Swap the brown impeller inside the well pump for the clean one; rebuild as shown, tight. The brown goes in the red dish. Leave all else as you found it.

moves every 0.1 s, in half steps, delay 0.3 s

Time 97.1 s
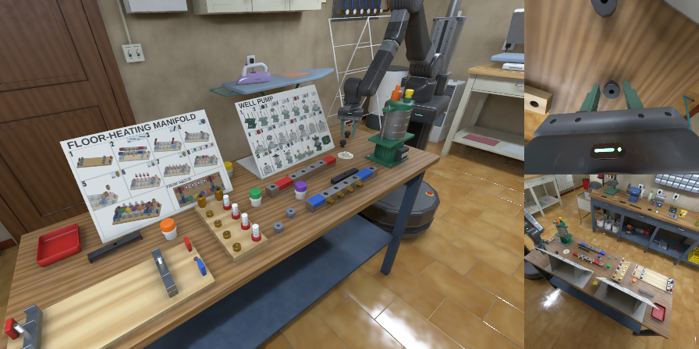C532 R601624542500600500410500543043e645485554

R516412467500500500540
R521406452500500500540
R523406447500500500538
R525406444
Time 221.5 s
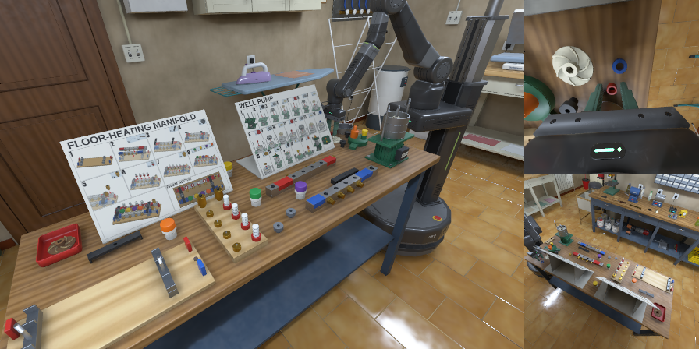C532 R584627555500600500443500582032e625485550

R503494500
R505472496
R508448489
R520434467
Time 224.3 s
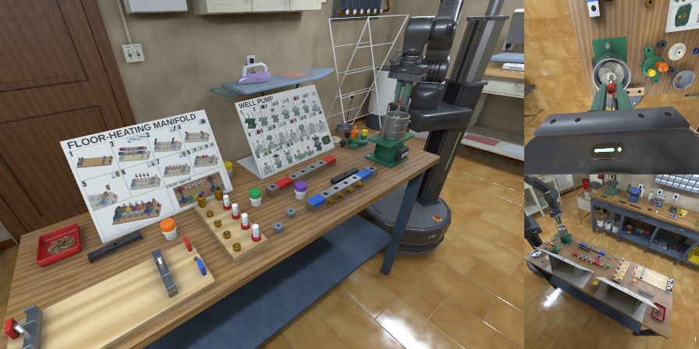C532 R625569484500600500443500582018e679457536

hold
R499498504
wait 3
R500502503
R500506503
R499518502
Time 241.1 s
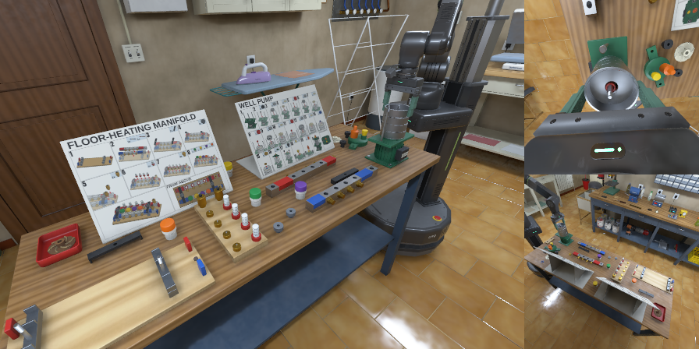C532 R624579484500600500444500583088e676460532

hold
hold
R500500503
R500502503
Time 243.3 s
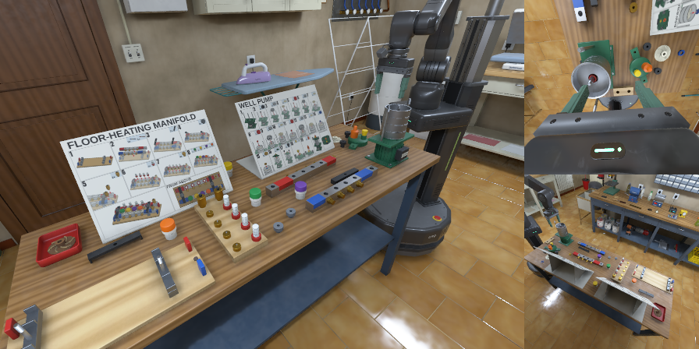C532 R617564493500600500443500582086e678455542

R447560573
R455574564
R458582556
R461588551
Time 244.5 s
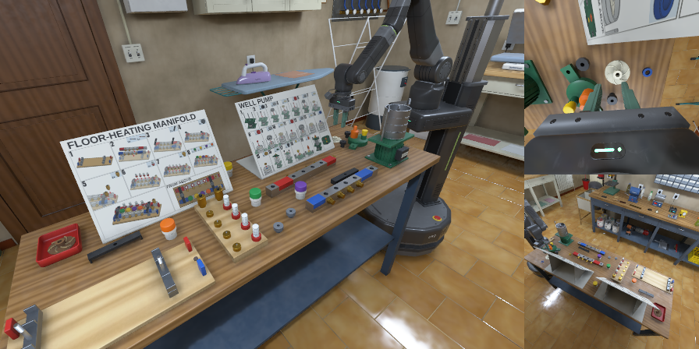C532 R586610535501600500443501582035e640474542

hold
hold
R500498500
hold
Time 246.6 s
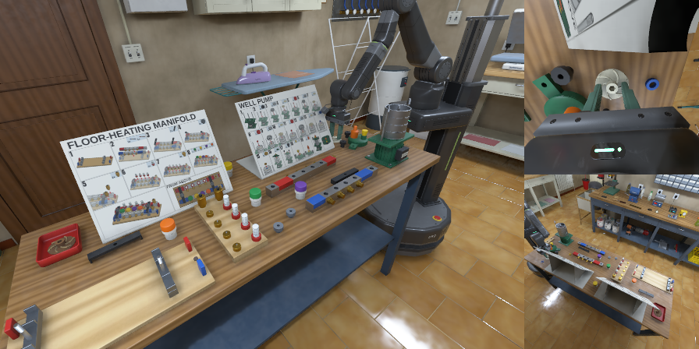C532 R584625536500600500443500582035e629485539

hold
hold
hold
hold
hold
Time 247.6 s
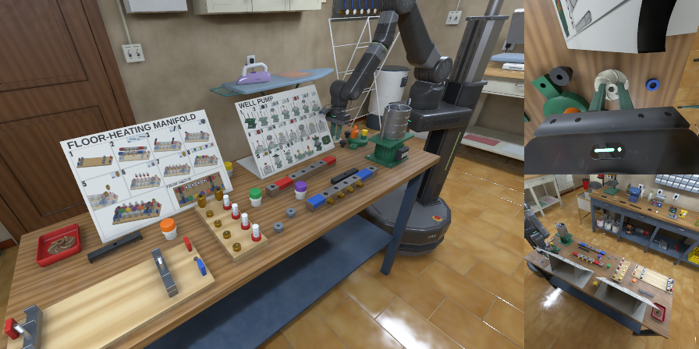C532 R584626537500600500443500582021e629485539

R521396476
R531400466
R538406456
R543414447
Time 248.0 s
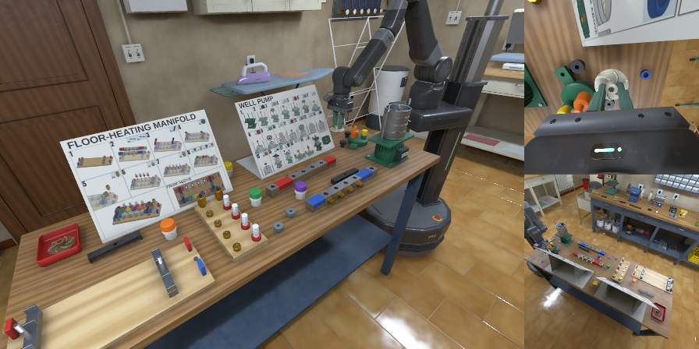C532 R585608535500600500443500582021e639474542

R549424439
R553430433500500500500
R556434429
R558438426
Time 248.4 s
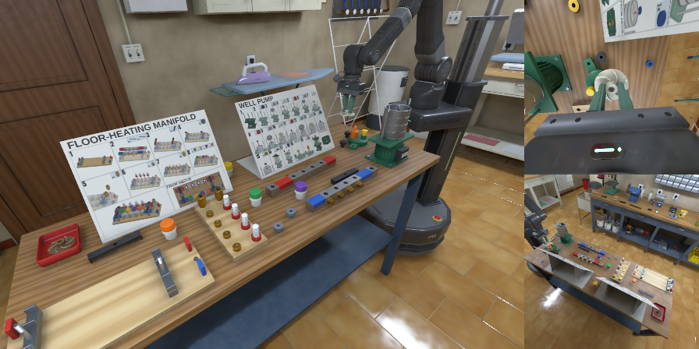C532 R593588525500600500443500582021e656463544

R561444426
R562450424
R562456421
R562466421
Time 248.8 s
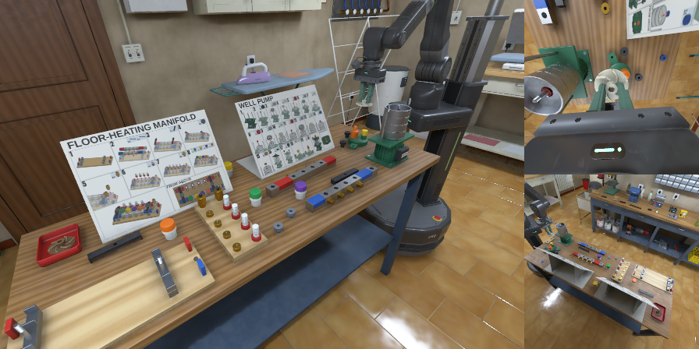C532 R603575512499600500443499582021e670458544

R555480431
R544494445
R528514466
R514526485
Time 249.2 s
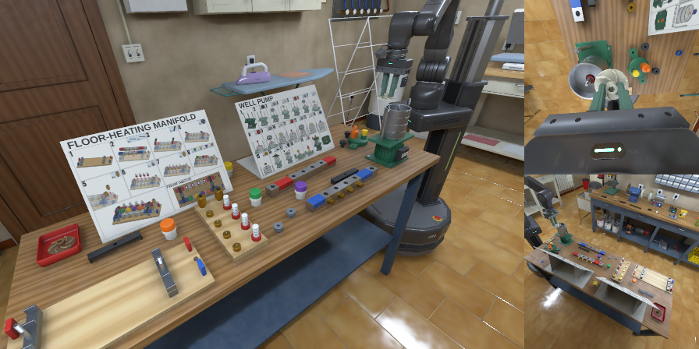C532 R618564492499600500443499582021e679455542

R504520498
hold
R500500503
hold
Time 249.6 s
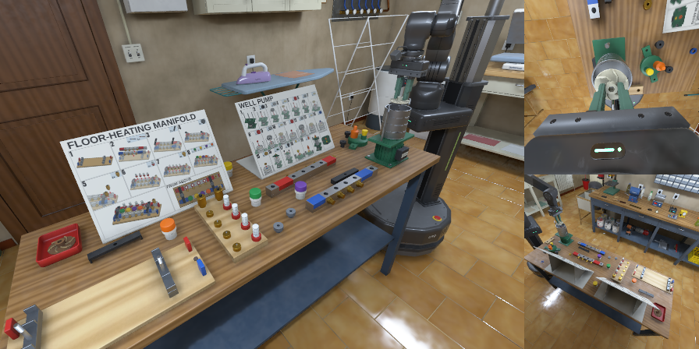C532 R625566484500600500443500582021e680456538

hold
hold
hold
R499498504
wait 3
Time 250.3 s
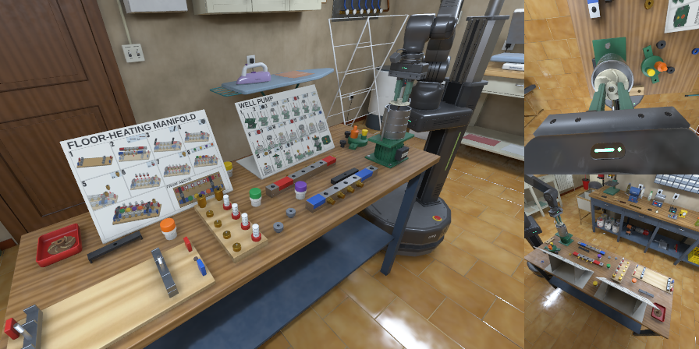C532 R625567484500600500443500582021e680457537

R502502501
R503506502
R502516504
R500526503
R499532502
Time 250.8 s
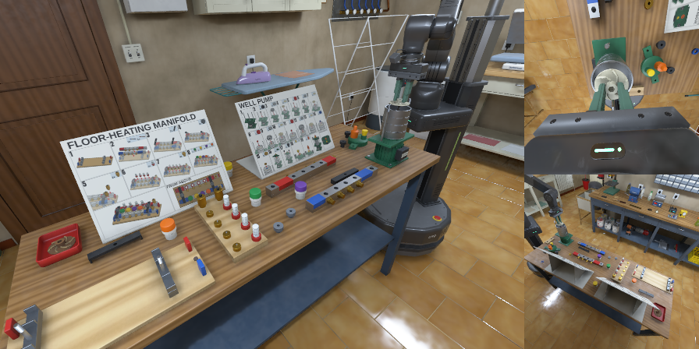C532 R625568484500600500443500582021e680457537

R500530503
R500526503
R500520503
R500510503
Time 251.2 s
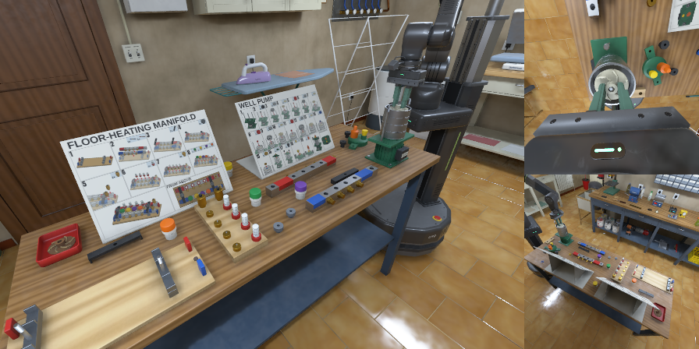C532 R625573484500600500443500582021e678458535

hold
hold
R499500504500500500514
hold
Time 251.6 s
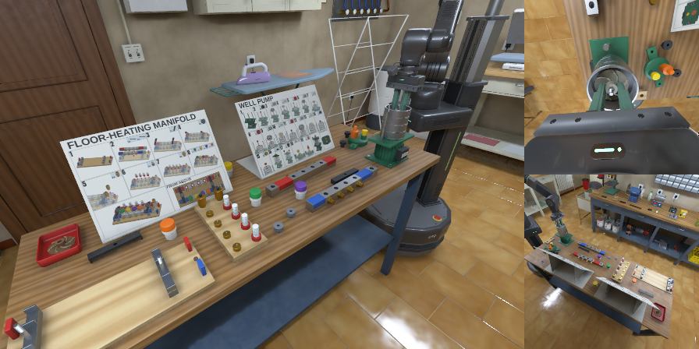C532 R625577484500600500443500582021e677459533

hold
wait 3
R502484501
R502458501
R499442504
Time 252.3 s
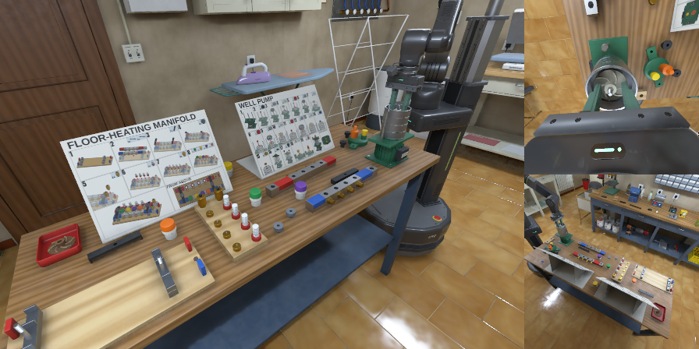C532 R625577484500600500443500582035e677459533

R497440510
R486456525
R470480543
R456502562
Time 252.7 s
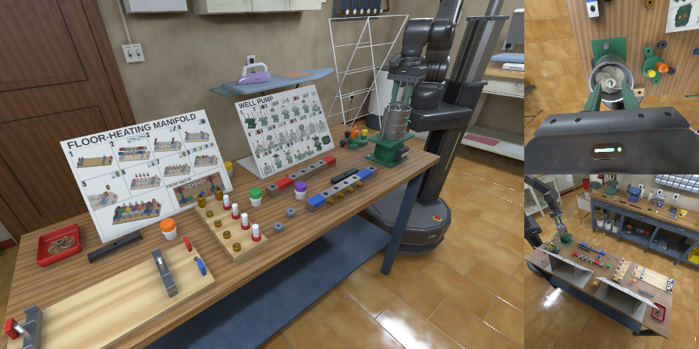C532 R624569484500600500443500582035e679457536

R446518575
R441530581
R444542581
R447552577
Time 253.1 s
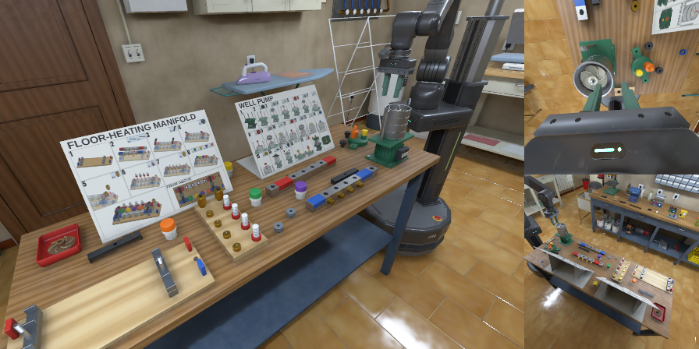C532 R617565495500600500443500582035e679456542

R449560571
R451564568
R454568568
R454568568
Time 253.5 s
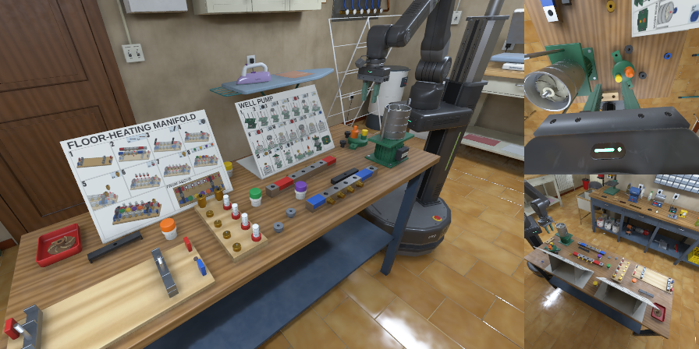C532 R606574509500600500443500582035e670458544

R452568567
R453568565
R455570566
R455568566
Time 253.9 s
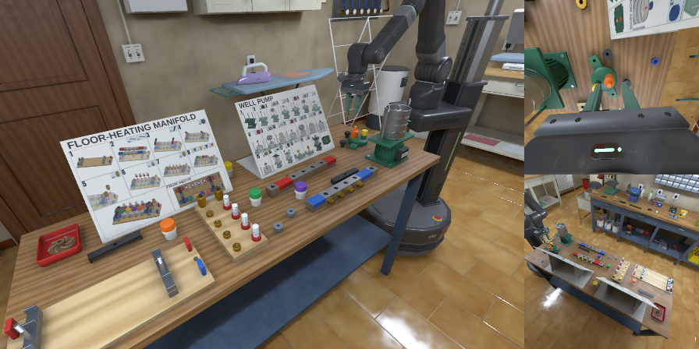C532 R594591526500600500443500582035e657463543

R453568565
R455566564
R458560559
R468550549
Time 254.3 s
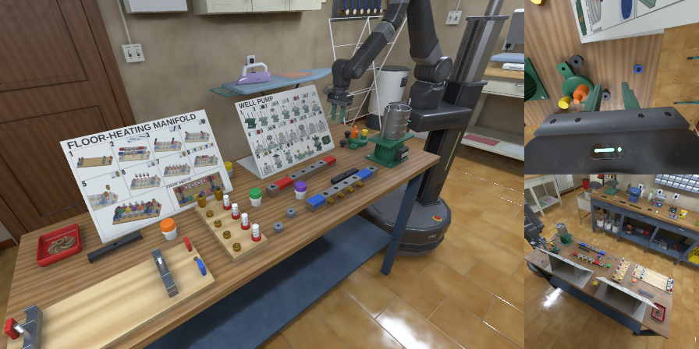C532 R585604538500600500443500582035e641472545

R478536536
R486520522
hold
hold
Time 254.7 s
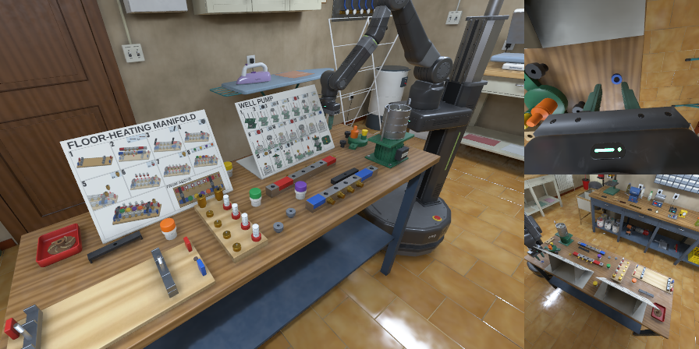C532 R576618551500600500443500582035e628482550

R503500500
hold
hold
hold
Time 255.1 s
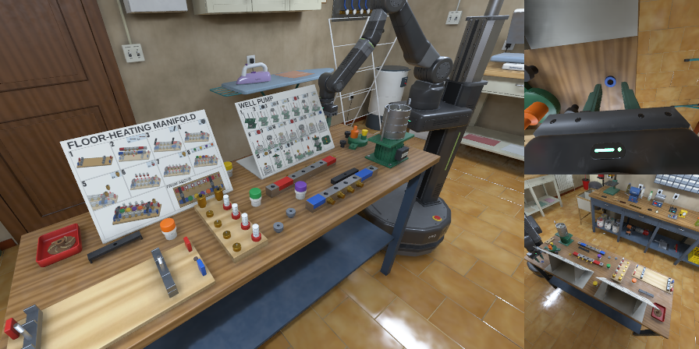C532 R574620554500600500443500582035e625484551

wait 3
R501498498
hold
R501498498
hold
hold
R503514500
R504530498
R502532497
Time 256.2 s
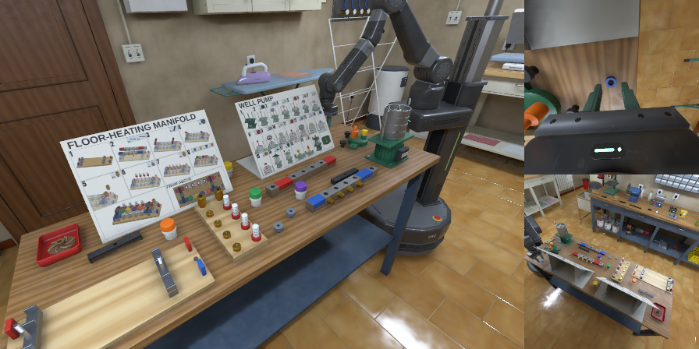C532 R574620553500600500443500582035e625485551

R501522498
R502512501
R502506501
hold
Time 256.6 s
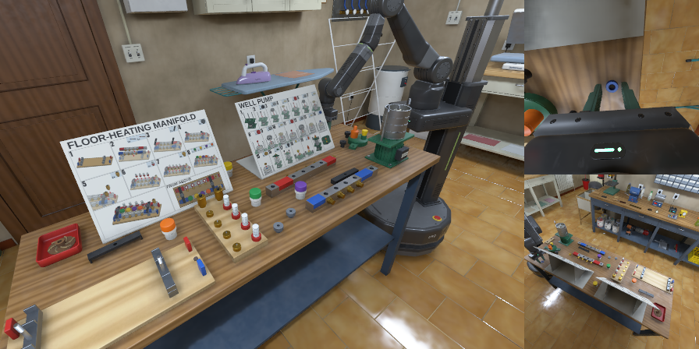C532 R574626553500600500443500582035e623488550

R502500501
R502498501500500500465
hold
hold
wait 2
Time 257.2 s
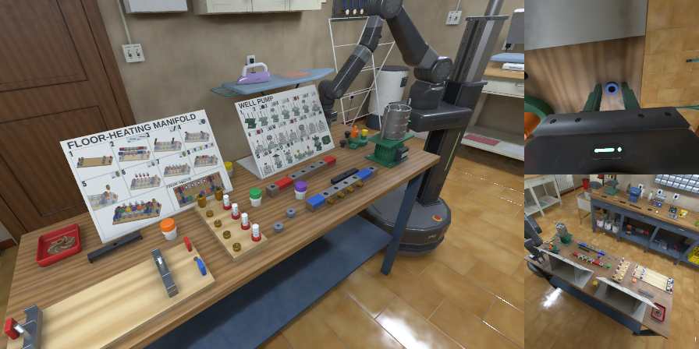C532 R574627553500600500443500582035e622489549

hold
R503496500
R505472496
R511446488
R526432469
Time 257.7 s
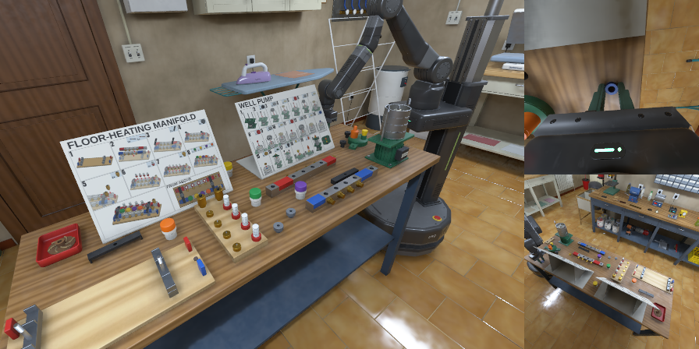C532 R574627553500600500443500582023e622489549

R538430449
R547428438
R549428434
R549428435
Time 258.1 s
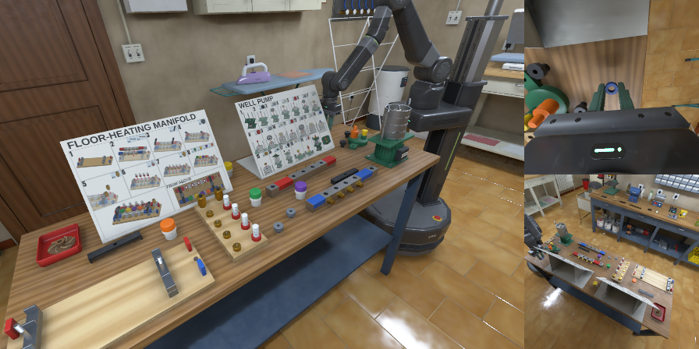C532 R578616548500600500443500582023e628482549

R549426434
R549426434
R549426434
R551428436
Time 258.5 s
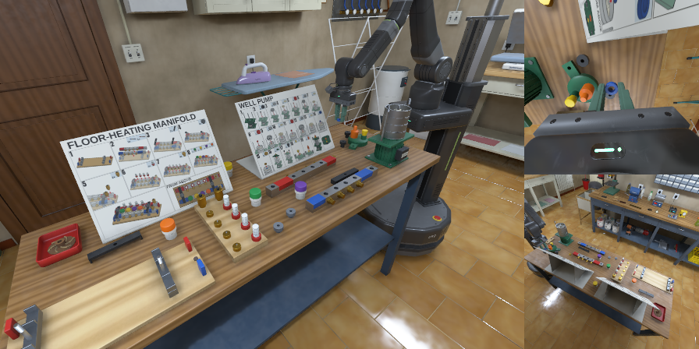C532 R587602535499600500443499582023e643471544

R551428436
R552430434
R552432431
R554438428
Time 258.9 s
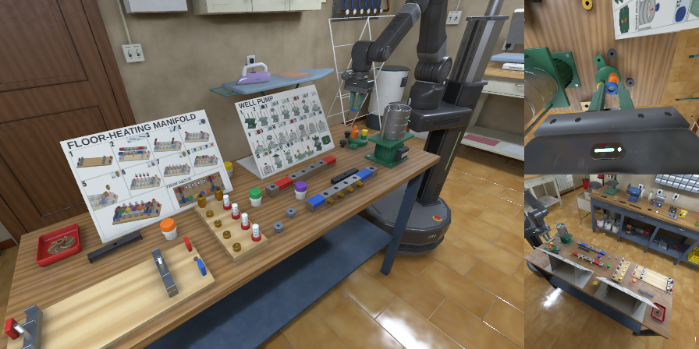C532 R597587521499600500443499582023e659462543

R557446425
R561458423
R560468420
R553482430
